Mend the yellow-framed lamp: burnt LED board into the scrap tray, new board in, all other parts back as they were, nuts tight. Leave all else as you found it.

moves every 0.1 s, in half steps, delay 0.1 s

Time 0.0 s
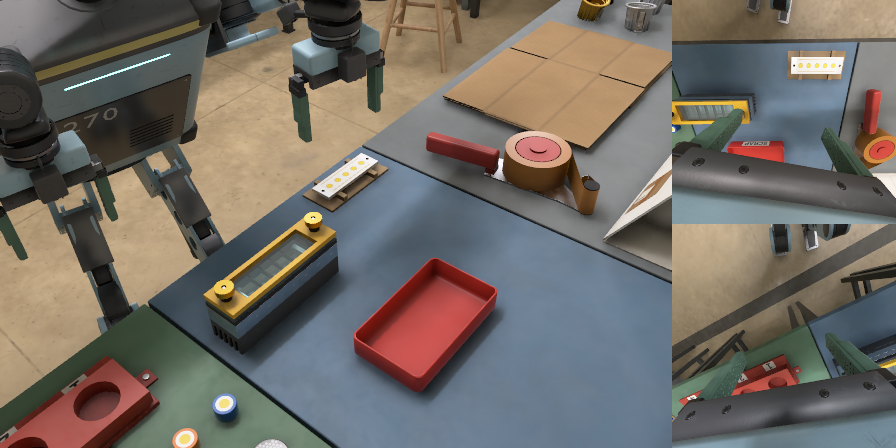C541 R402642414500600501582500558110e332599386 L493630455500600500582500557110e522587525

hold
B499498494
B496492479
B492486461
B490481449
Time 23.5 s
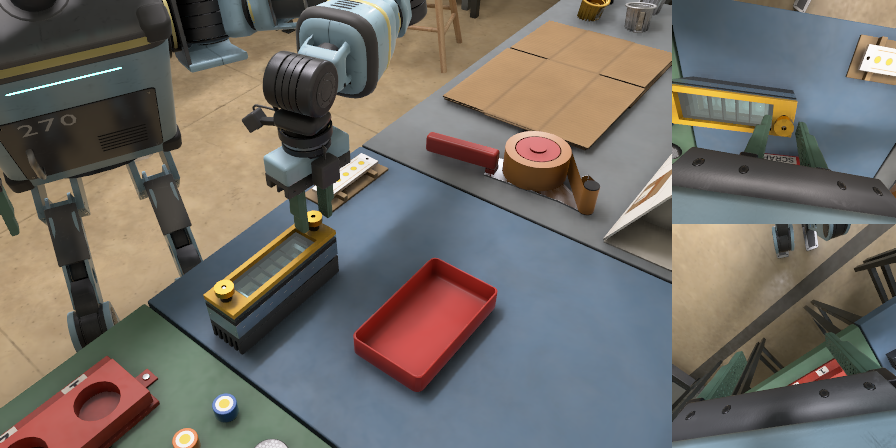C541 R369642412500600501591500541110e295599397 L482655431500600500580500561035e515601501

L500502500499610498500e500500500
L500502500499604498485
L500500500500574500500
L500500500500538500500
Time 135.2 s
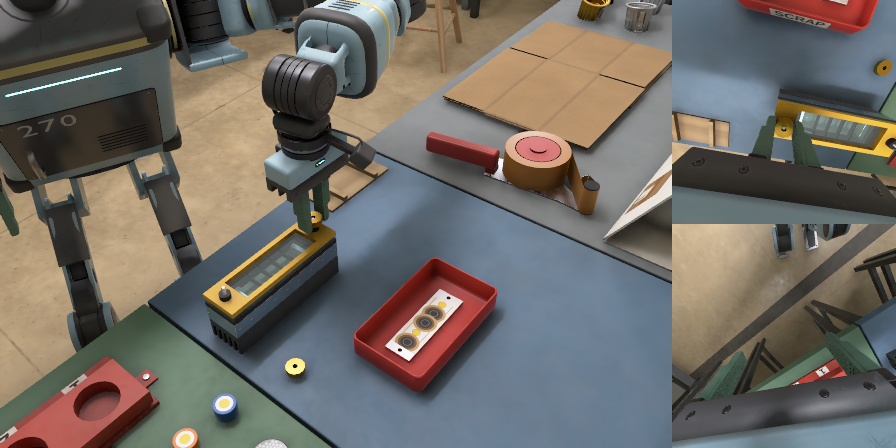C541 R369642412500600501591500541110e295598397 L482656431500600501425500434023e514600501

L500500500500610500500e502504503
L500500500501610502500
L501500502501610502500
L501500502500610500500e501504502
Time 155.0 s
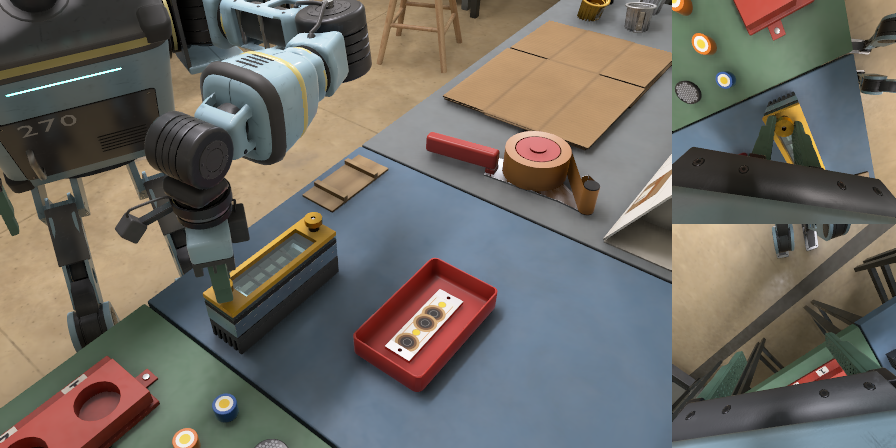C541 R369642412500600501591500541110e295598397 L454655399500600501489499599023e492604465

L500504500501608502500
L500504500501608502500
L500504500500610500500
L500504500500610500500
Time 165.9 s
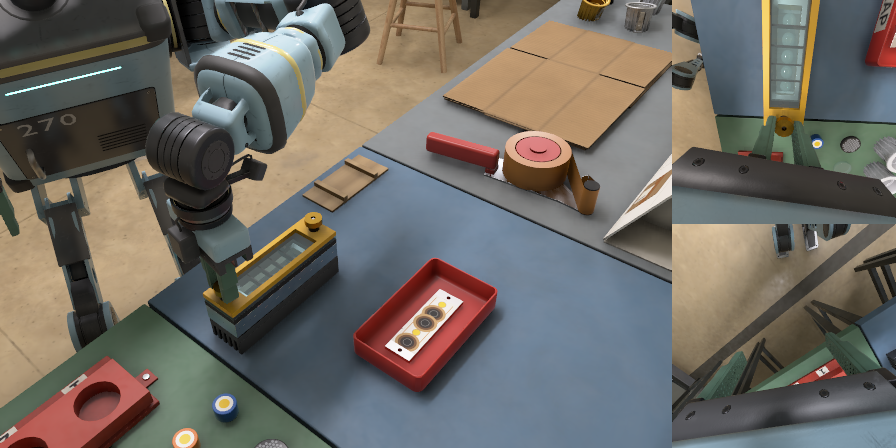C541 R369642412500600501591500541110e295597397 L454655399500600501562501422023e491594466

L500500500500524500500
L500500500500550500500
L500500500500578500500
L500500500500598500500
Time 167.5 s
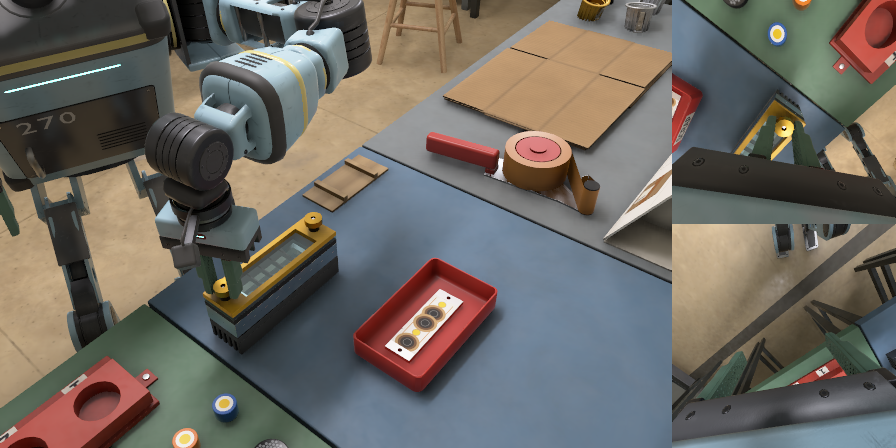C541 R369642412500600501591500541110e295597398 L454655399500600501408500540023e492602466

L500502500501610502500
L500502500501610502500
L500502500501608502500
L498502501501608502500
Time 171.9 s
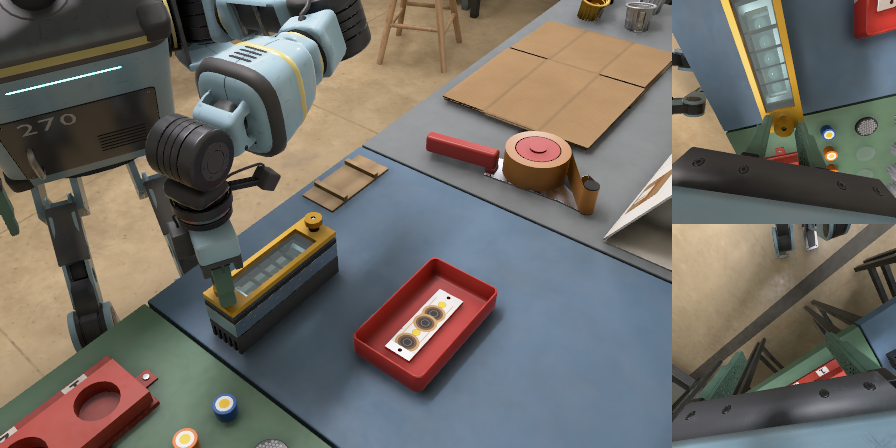C541 R369642412500600501591500541110e295597398 L454656399500600500537500407033e491595466

L500500500500482500500
hold
L500500500500500500495
hold
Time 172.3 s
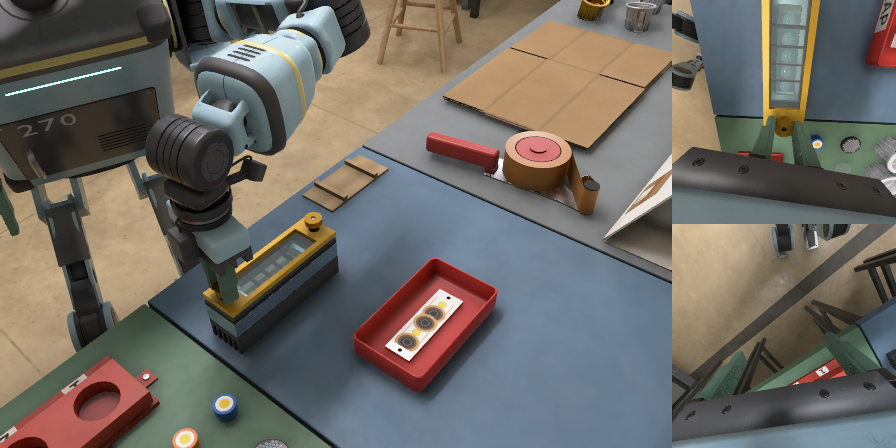C541 R369642412500600501591500541110e295597398 L454656399500600500562500422023e491594466

L500500500500504500500
L500500500500524500500
L500500500500548500500
L500500500500576500500
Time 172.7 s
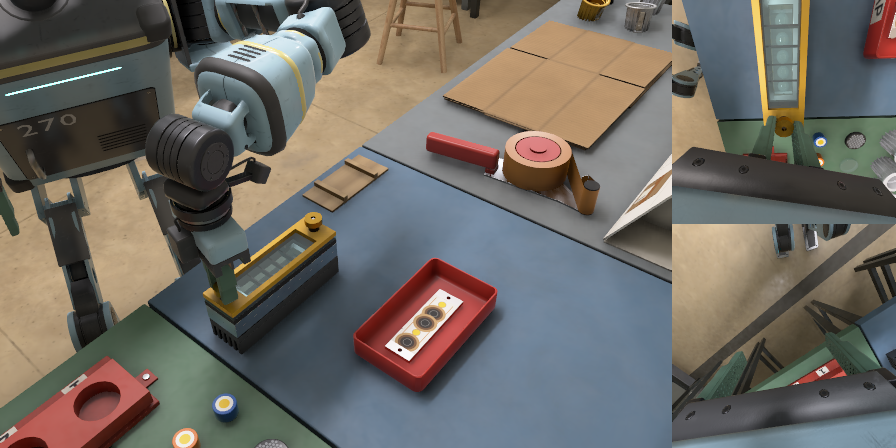C541 R369642412500600501591500541110e295597398 L454656399500600500552500414023e491595466

L500500500500598500500
L500500500500608500500e502508499
L500500500500610500500
L500500500500610500500
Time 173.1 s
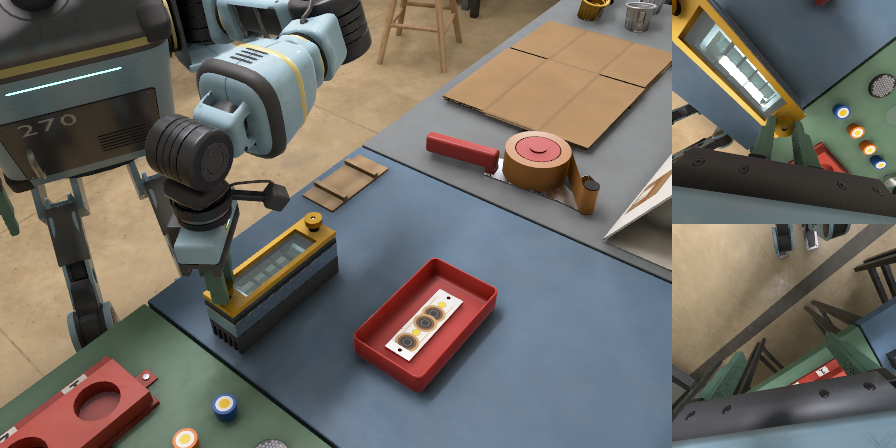C541 R369642412500600501591500541110e295597397 L454656399500600500491500400023e491597466

L500500500500610500500
L500500500501610502500
L500500500501610502500e501504502
L500500500500610500500
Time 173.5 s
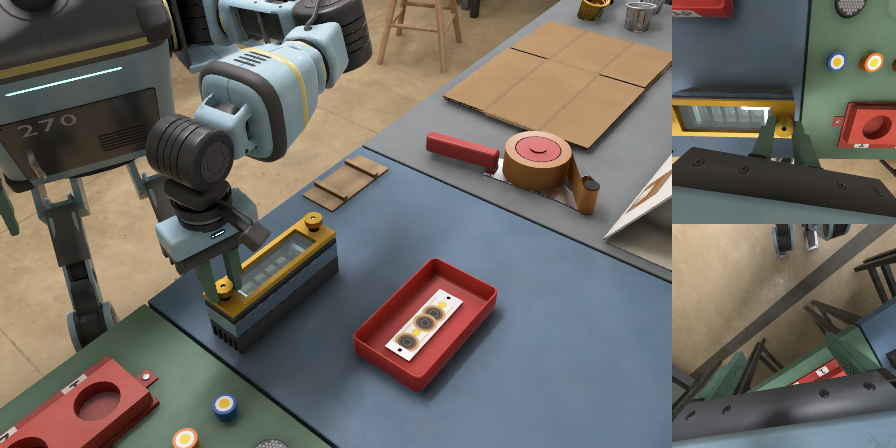C541 R369642412500600501591500541110e295597397 L454656399500600501420500440023e492600466

L500500500500610500500
L500500500500608500500
L500500500500608500500
L500500500500610500500
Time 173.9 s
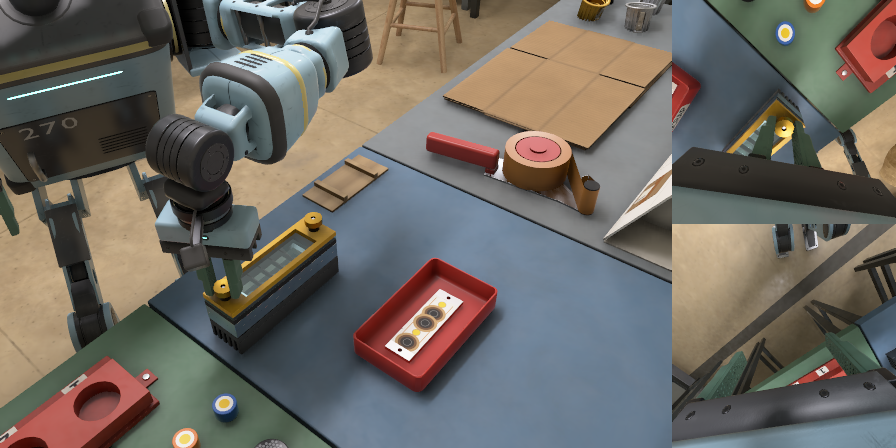C541 R369642412500600501591500541110e295598397 L454656399500600501402500519023e492602466

L500500500500610500500e502502499
L499500498501610502500
L499500498501610502500
L500500500501610502500
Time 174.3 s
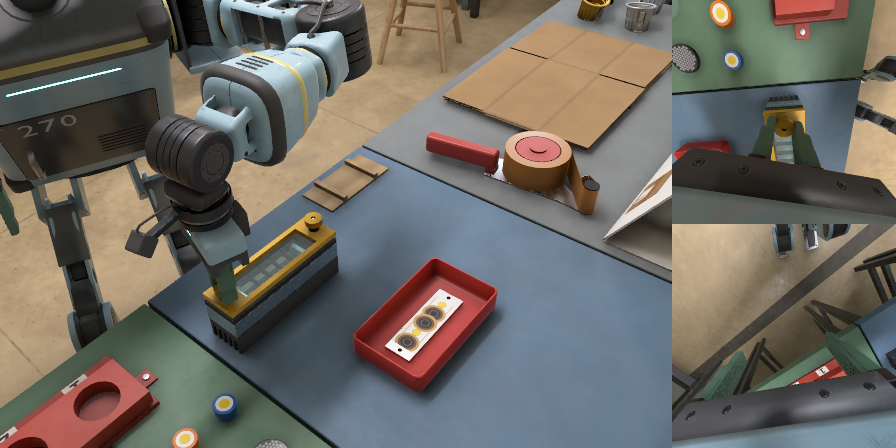C541 R369642412500600501591500541110e295597397 L454656399500600501458499591023e492603465

L500500500501610502500
L498500501501610502500e502502503
L498500501501610502500
L498500501501610502500
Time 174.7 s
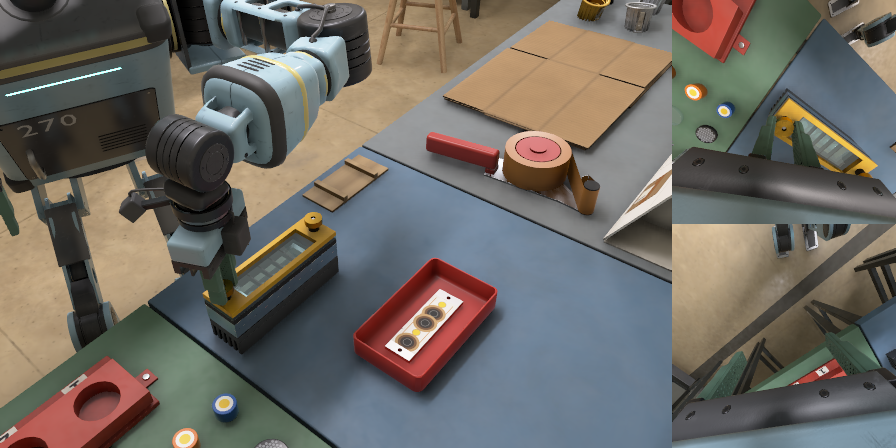C541 R369642412500600501591500541110e295597398 L454656399500600501539499592023e493605465

L498500501501610502500
L500502500501610502500
L500502500500610500500
L500502500500610500500
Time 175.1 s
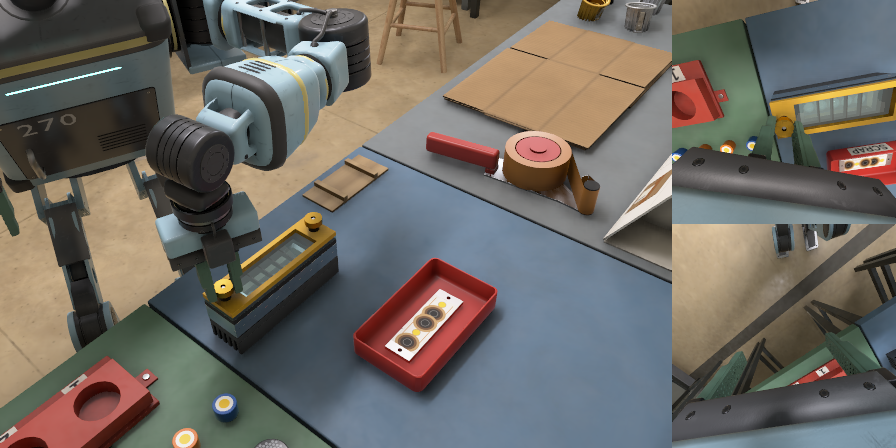C541 R369642412500600501591500541110e295597397 L454656399500600501591500542023e493606465

L500502500501604502500e501500502
L500502500501576502500
L500502500500538500511
L500500500500496500500
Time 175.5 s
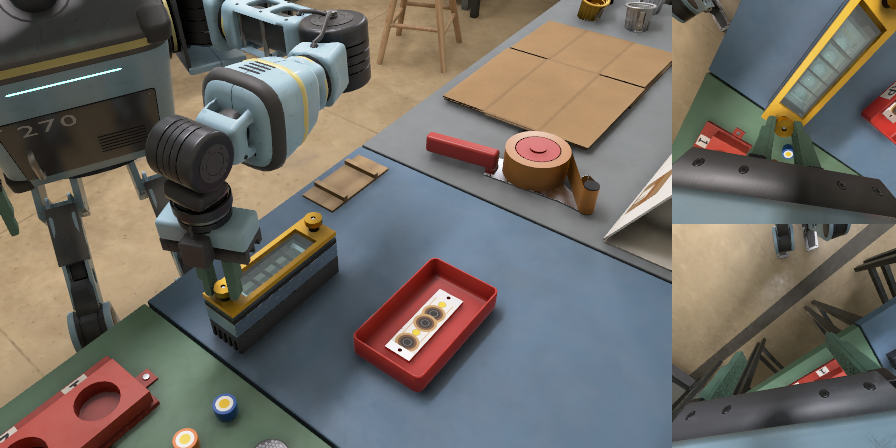C541 R369642412500600501591500541110e295598397 L454656399500600501595500468025e493607465

L500500500500458500500
L500500500500424500500
L500500500500400500500
L500498500500392500500
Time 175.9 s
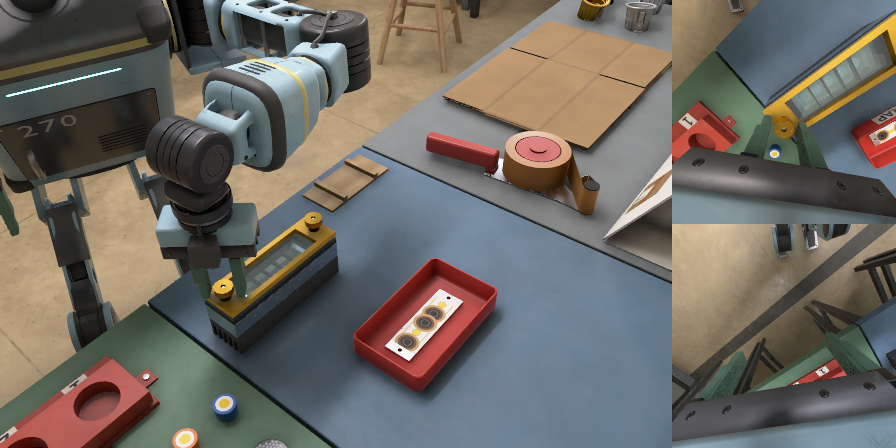C541 R369642412500600501591500541110e295598397 L454656399500600501600500507034e493607465

L500498500500390500500e500492500
L500500500500390500500
L501500502500390500500
L500496500499390498500
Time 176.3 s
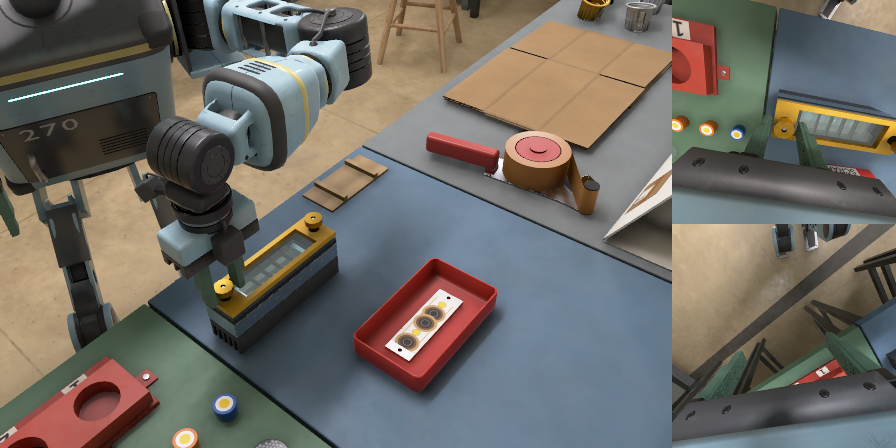C541 R369643412500600501591500541110e295599397 L454656399500600501569499572034e493606465

L500500500500392500500e498488501
L500500500500392500500
L500502500500390500500
L500504500500390500500
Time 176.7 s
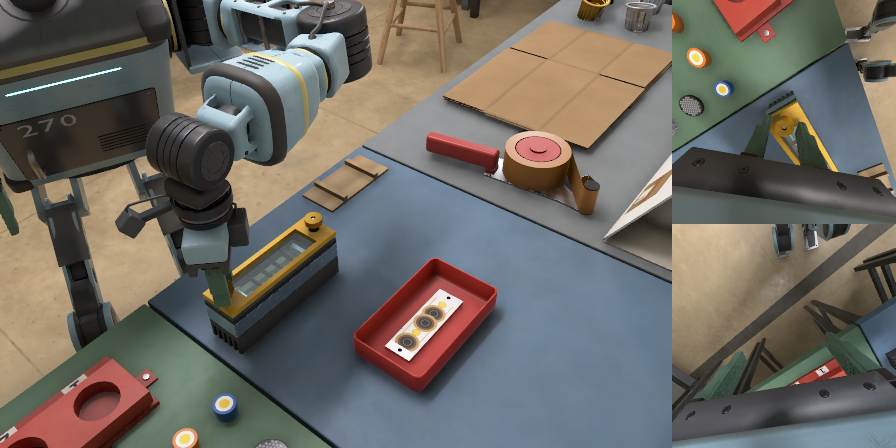C541 R369642412500600500591500541110e295597397 L454655399500600500493500600034e493604466

L500498500500390500500
L500498500500390500500e500490500
L500500500500390500500
L500500500500390500500
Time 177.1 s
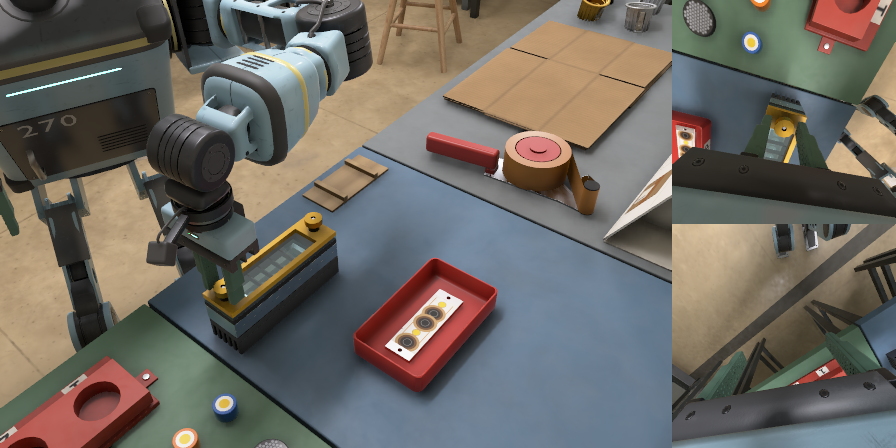C541 R369642412500600501591500541110e295598397 L454656399500600500415499553034e493603466

L500500500502390499500
L500500500502390499500e497484502
L500500500500390500500
L500498500500392500500
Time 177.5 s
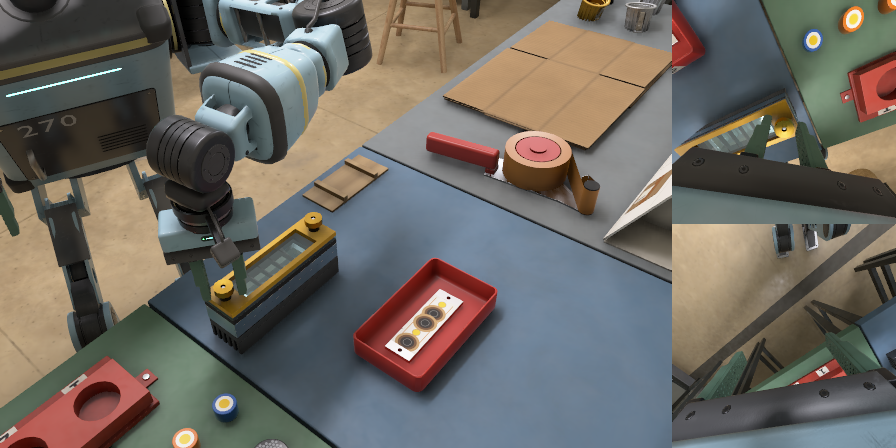C541 R369642412500600501591500541110e295598397 L454656399500600501402500482034e492601466

L500498500500392500500
L500500500499390498500
L500500500502390499500
L500500500500390500500e494484499
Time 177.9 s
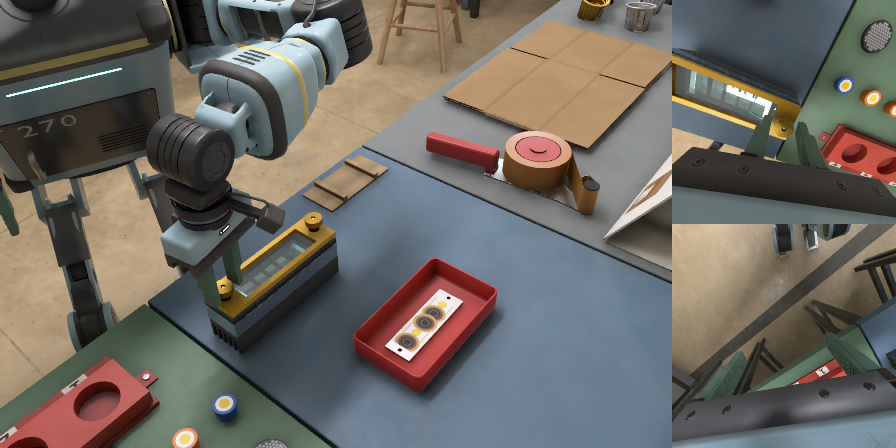C541 R369642412500600501591500541110e295598397 L454656399500600500447500415034e492599466

L500500500500390500500
L500500500500392500500
L500500500500396500486
L500498500500424500500
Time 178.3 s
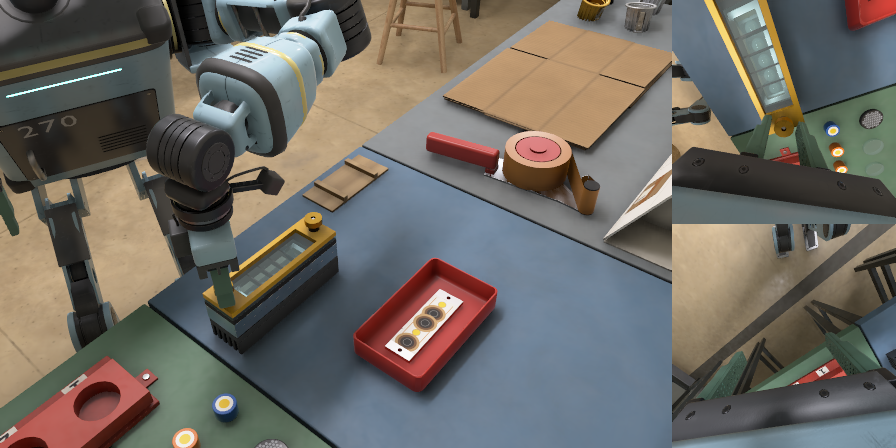C541 R369642412500600501591500541110e295598397 L454656399500600500537500407034e491596466

L500498500500458500500
L500500500500482500500
hold
L500500500500500500495
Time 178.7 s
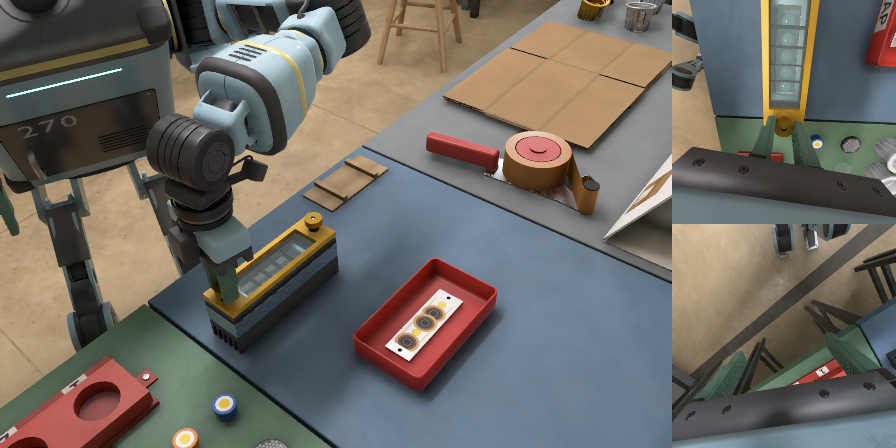C541 R369642412500600501591500541110e295598397 L454656399500600500562500422023e491595466

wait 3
L500500500500522500500
L500500500500550500500
L500500500500576500500
L500500500500596500500
